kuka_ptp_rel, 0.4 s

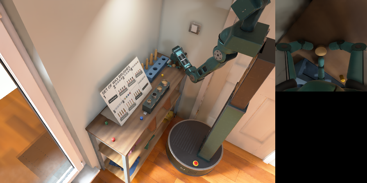R joints 28 17 91 -27 -78 -139, 450 -255 -2, 0 0 -100, -33 95 0, 48, tips 0 -33 136, 28 16 136, -28 16 136. Torso joints 690. Base. Camera 18 1042 1233, 34 -54 -77, -84 -54 1

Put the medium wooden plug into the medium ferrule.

PTP_REL {A1 -0.01, A2 -0.04, A3 0.10, A4 -0.01, A5 -0.04, A6 -0.01}
GRIP(36.6)
SET_thumb({thumb_x 0.0, thumb_y 6.9, thumb_z -0.2})
SET_index({index_x -5.6, index_y -2.9, index_z -0.9})
SET_middle({middle_x 5.1, middle_y -2.8, middle_z -0.1})
